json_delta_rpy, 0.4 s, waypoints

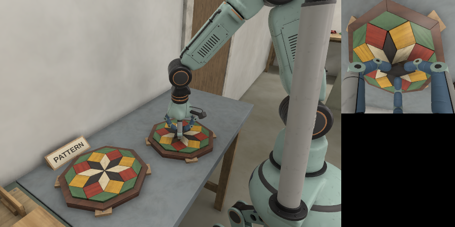R 304 178 51, 4 -13 -99, 30 95 -12, 32, tips 0 -25 132, 20 11 132, -22 12 133. Base. Camera -164 699 525, 62 -61 -49, -69 -72 3

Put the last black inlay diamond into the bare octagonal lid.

{"arm": {"position": {"x": -2.3, "y": 17.2, "z": -6.0}, "rotation": {"roll": 0.0, "pitch": 0.3, "yaw": 1.1}, "grip": 0.12, "thumb": {"thumb_x": 0.0, "thumb_y": 2.4, "thumb_z": -0.8}, "index": {"index_x": -4.0, "index_y": 1.0, "index_z": -1.0}, "middle": {"middle_x": 5.2, "middle_y": -3.8, "middle_z": -3.0}}, "base": {"forward": 0.0, "left": 0.1, "turn_left": 0.0}}
